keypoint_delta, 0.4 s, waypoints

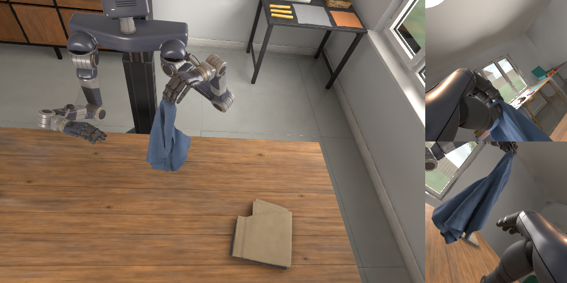R -394 1042 721, 73 64 -25, 61 -77 -20, 96, tips 15 -12 123, 21 106 124, 4 106 125, -13 107 122, -28 104 102. L -73 706 684, -53 58 -61, 38 81 45, 0, tips 16 -48 121, 21 -61 126, 3 -57 125, -12 -53 122, -27 -54 109. Base. Camera 2044, 9 81 58, 99 -12 0

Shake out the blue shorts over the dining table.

R500500500 L500499500500500500500500500t505469480i498527488m502511494r500499500l500500500 B500500500
